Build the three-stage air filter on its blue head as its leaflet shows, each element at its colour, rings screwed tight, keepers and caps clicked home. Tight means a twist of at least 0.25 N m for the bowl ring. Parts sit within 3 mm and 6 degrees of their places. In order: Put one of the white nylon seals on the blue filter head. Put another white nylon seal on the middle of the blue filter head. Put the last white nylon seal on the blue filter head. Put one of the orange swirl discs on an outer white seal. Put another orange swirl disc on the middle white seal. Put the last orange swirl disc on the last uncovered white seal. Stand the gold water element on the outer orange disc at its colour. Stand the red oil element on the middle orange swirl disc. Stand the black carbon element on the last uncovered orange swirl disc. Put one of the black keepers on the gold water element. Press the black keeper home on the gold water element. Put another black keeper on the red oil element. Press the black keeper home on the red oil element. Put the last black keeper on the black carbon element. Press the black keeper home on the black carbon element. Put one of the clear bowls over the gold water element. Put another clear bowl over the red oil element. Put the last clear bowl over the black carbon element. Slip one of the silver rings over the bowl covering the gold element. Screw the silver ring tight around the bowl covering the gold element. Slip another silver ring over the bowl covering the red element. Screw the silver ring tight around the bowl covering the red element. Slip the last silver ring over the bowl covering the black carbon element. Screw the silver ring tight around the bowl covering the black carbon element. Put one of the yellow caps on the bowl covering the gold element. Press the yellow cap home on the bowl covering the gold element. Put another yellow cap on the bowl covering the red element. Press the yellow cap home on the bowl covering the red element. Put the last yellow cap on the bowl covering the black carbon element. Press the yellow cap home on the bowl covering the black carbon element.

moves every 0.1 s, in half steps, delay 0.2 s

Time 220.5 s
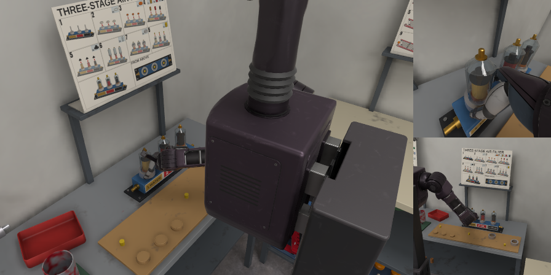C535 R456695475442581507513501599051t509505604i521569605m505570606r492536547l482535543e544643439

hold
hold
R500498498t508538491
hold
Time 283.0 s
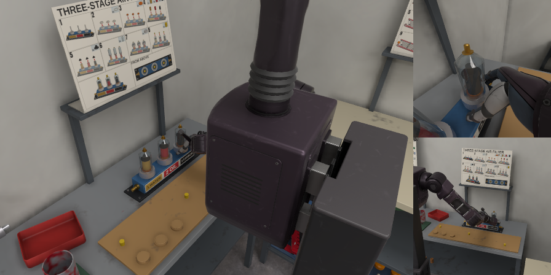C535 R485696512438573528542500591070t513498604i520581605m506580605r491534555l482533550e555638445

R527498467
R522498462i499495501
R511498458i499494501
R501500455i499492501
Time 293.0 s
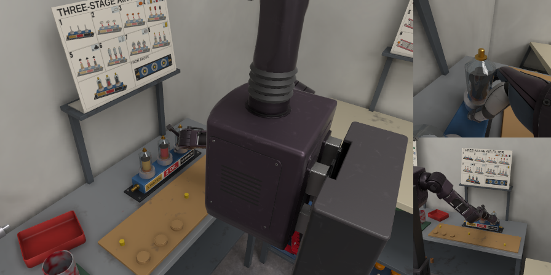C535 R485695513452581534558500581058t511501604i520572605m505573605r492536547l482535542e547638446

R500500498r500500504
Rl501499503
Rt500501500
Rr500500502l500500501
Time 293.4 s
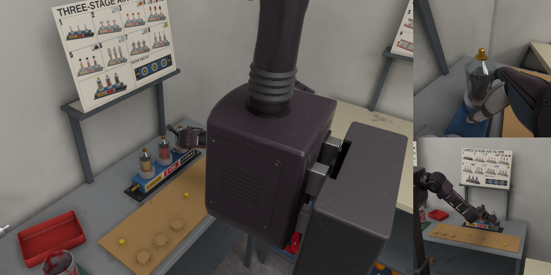C535 R485695513452581534558500581073t512496604i520582606m505582605r492534552l482533548e547638445

Rl500500501
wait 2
R505478491
R511454484
R521432478
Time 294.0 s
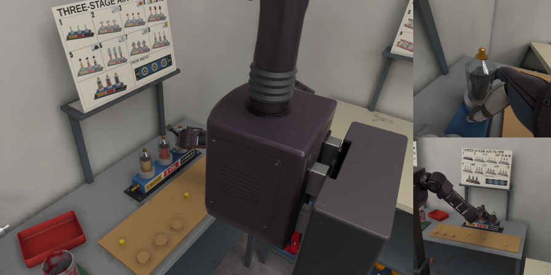C535 R485695513452581534558500581072t513497604i520581606m505582605r492534555l482533550e547638445

R524420472e560476518
R520418460502492498500
R512424449503484495500t500507500i500495500m500495500
R498446440503474491500t500513500i500489500m500488500
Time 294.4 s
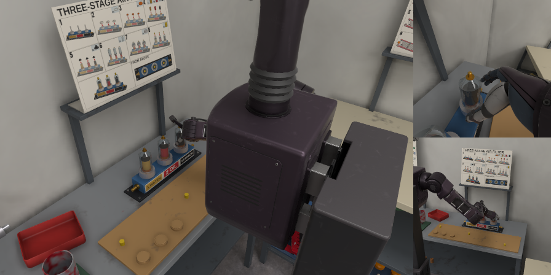C535 R489681508452581534558500581072t513497604i520581606m505582605r492534555l482533550e556635448

R487468433504468489500
R479492433506464487500t500512500i500490500m500488500
R473502436506462487500t500511500i500490500m500488500e511492504
R471510436506462489500t500510500i500489500m500489500e505494503
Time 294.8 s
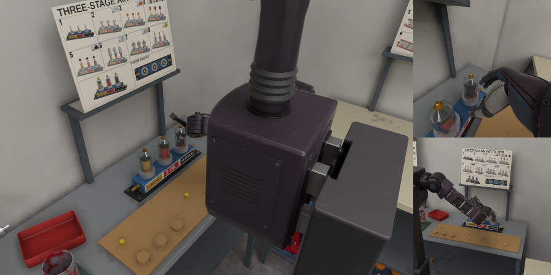C535 R488671496452583528542494591050t513509604i519571606m505571606r492534555l482533550e566631450

R469512436506462489500t500504499i500498499m500498499
R471514436504462487500t501515497i500493499m500493498r500500498l500501499
R471512438504464487500t500501500i500497500m500497500r499500500l500500501
R469512438506464489500t501513497i500490498m500491498r500500499l500500499
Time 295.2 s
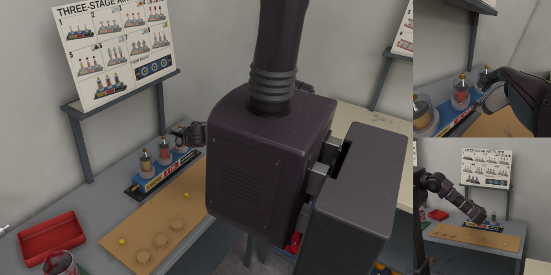C535 R482673482453586519515487598030t513519604i519562605m505561605r492534555l482533550e567630450

R469512438506462489500t500495501i500501500m500501501r500500501l500500501
R469512438506462489500i500501500
R469510438506462487500t499493502e487500504
R469512436506462487500e483500505
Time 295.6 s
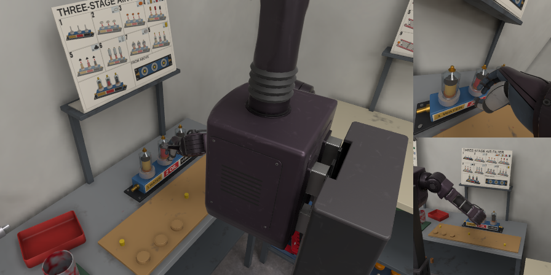C535 R477676471457589511492483598015t513527603i520555604m505554604r492534555l482533549e565632449

R471512438504464487500e482502503
R469512436504462487500e480506501
R469510436506462489500e478506500
R469512434506462489500e474506500
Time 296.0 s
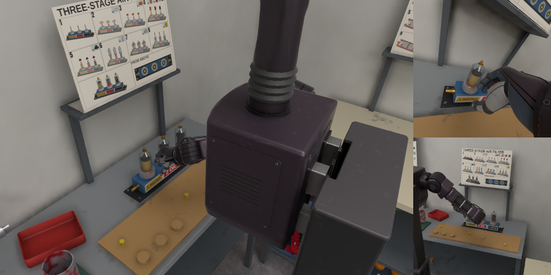C535 R470679457464593503462482591026t513520605i520558605m505558605r492534555l482533550e562633449

R469512436506464489500
R469512438506464487500
R469512436504462487500
R469512438504462487500
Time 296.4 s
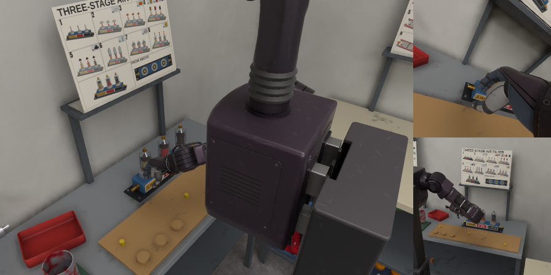C535 R464682444472596499438482576026t513520605i520558605m505558605r492534555l482533550e556634449

R469514436506462487500
R469512434506462487500
R471512436506464487500e453498498
R471512436504462489500
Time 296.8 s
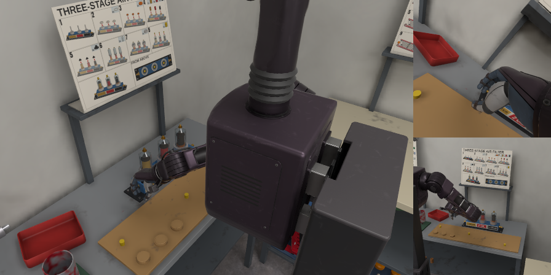C535 R458685431482598497418486556026t513520605i520558605m505558605r492534555l482533550e548636448

R469514436504462489500
R469518436506462487500
R469522436506464487500
R472538440506466489500
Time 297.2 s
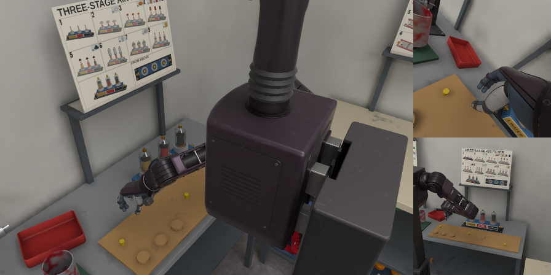C535 R452687419491600497405492532026t513520605i520558605m505558605r492534555l482533550e538636446

R475552447505470491500
R484554464503480493500
R493544483
R499528494500498500500
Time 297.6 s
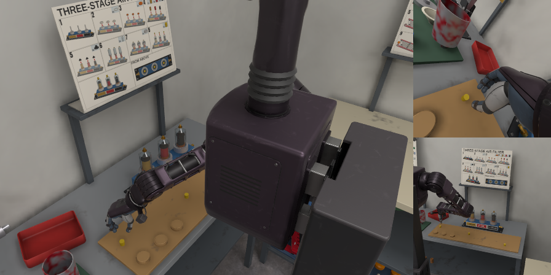C535 R447696407499600500400499509026t513520605i520558605m505558605r492534555l482533550e528637441

hold
R502500498500500500500
hold
hold
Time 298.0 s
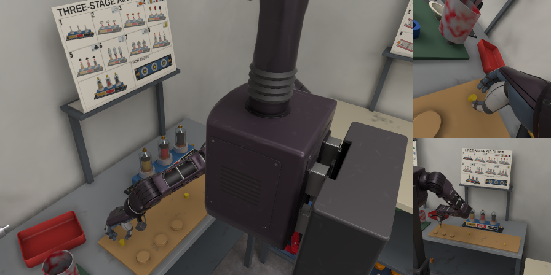C535 R446701406500600500400500507026t513520605i520558605m505558605r492534555l482533550e526639438

hold
R500512498
R500524498t500506500i500495500m500495500
R500528498i500491500e495504493
R500524498i500496500m500495500
R500514498t500505500i500496500m500495500
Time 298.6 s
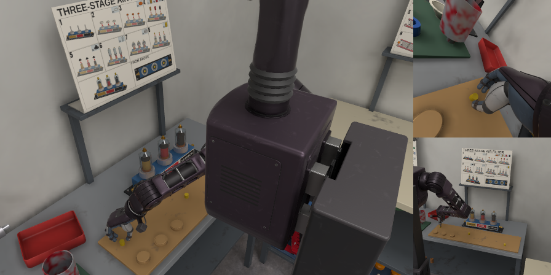C535 R446703406500600500400500507024t513521605i520558605m505558605r492534555l482533550e526640438

Rt500503499i500499500m500498499
Rt501506498i500497499m500497498r500500498l500500498
Rt500502500i500499500m500499500r500499500l501500500
Rt500503499i500498499m500498500r500500499l500500499
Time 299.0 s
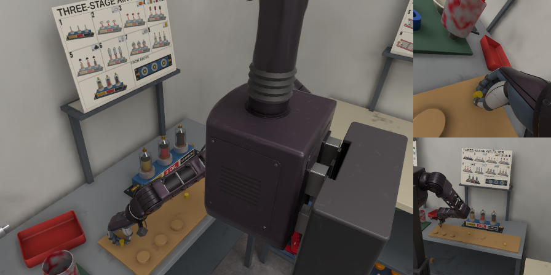C535 R447707406500600500400500507012t513527605i520552605m505551605r492534555l482533550e525640437

Rr500500498l500500498
Rt501504499l500500498
Rr500500498l500500498
Rr500501498l500501498
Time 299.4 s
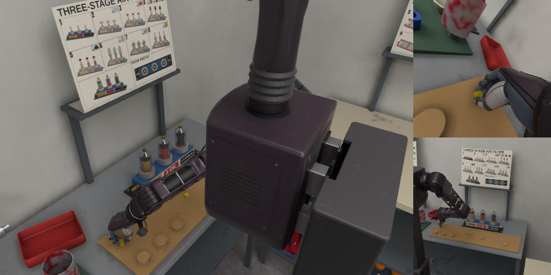C535 R447707406500600500400500507010t512528604i520551605m505550605r492534554l482533549e525640437

R500490500
R501470504t500503499m500498499
R502450522
R505440552500498500500
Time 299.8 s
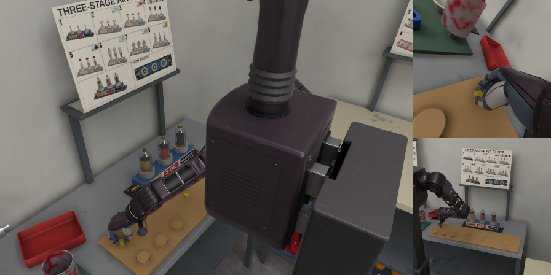C535 R447706406500600500400500507009t513529604i520551605m505550605r492535551l482534546e525640437

R509440578i499498500
R511442589500498500500t501504499i499497500r500500499
R512442593
R512442593500498498500e524436561
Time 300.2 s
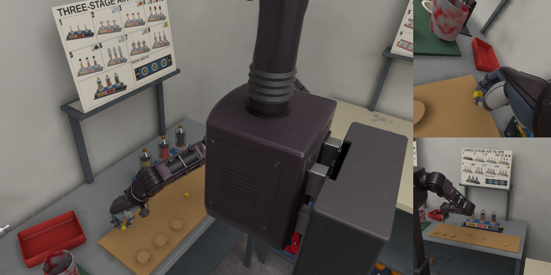C535 R448695416500600500400500506009t513529604i520551605m505550604r492535551l482534546e529634446

R511442591t500503499i500498499m500499500e526434557
R512442595500498500500e529434550
R512442595500498500500
R512442595500498500500
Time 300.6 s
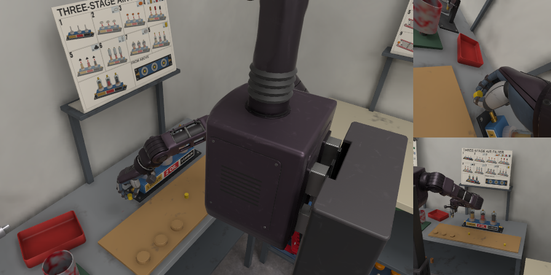C535 R450683435500600500400500505009t513529604i520551605m505550604r492535550l482534546e534622458

R512442595500498500500
R513442591
R513446589502498500500
R511452579
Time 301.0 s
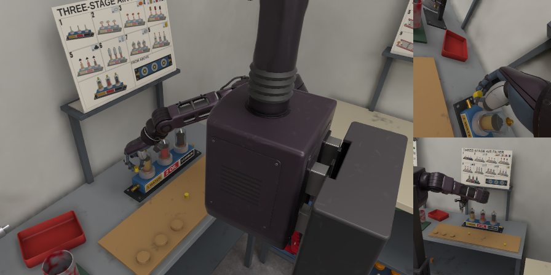C535 R453673453500600499400500504009t512529604i520551605m505550605r492535550l482534546e540609466

R508470561500498500500
R505494540t501504499m500498499
R501508520
R501508506i499497499
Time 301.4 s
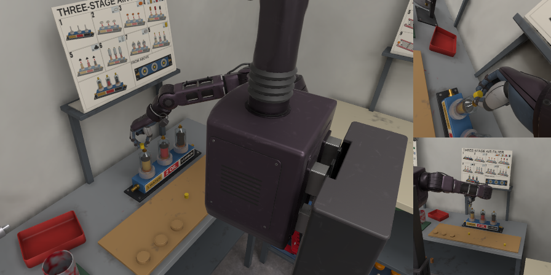C535 R456662472500600500400500502009t512529604i520551605m505550605r492535550l482534546e543602469

Rt501503500i499498500m500499500
hold
hold
Ri500498499
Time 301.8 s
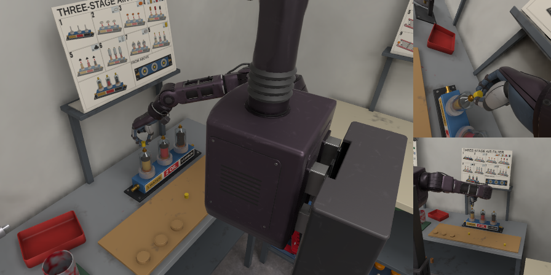C535 R456664475500600500400500502009t513529604i520551605m505549605r492535550l482534546e543603469

hold
hold
R499500496
R499504496
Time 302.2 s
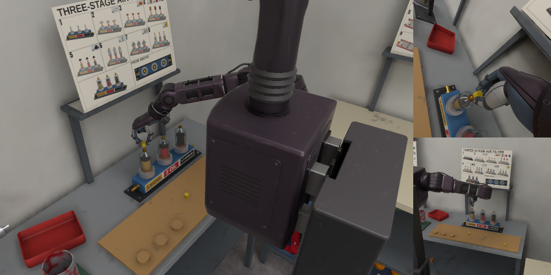C535 R456664475500600500400500502009t513529605i520551605m505549605r492535550l482534546e543603469

R500508498
R502510498
R502508498
R502506498
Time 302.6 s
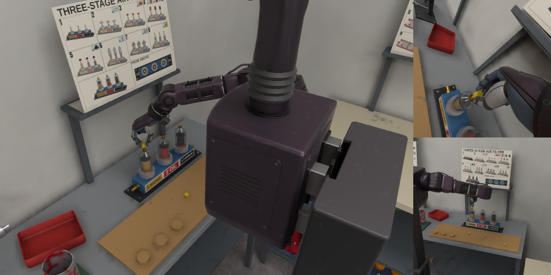C535 R456665475500600500400500502009t513529605i520551605m505549605r492535550l482534546e543603469

R499506496
R499506496
R500506498
R500506498t500504499i500497500m500498499
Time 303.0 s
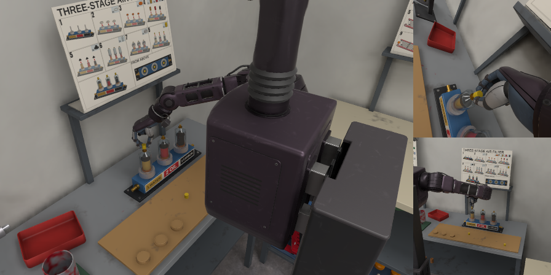C535 R456666475500600500400500502009t513529605i520551605m505550605r492535550l482534546e542604468

R500504498
hold
hold
hold
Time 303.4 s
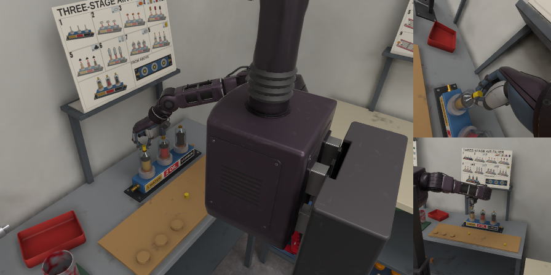C535 R456668475500600500400500502009t513528605i520551605m505549605r492535550l482534546e542604468

R500500498t500502500i500499500m500499500
Rt500501500i500501500m500500501
Rt500498500i500502500m500502500
Rt500496500i500504500m500505500
